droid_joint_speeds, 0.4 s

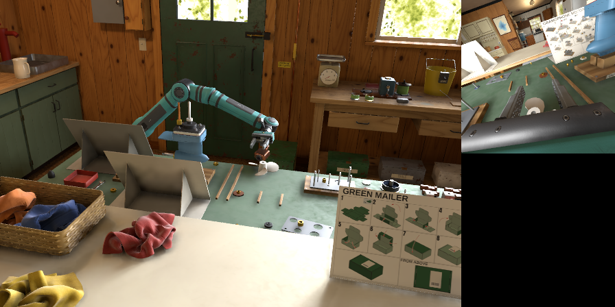R joints -83 40 70 -82 86 -66, 402 920 135, 98 -11 -15, -12 -99 -8, 56. Base. Camera 2314 1227 967, -89 -21 -41, -24 97 2

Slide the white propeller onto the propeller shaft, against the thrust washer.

[0.01, 0.08, 0.05, -0.24, -0.18, 0.00, 0.49, 0.000, 0.000, 0.000]
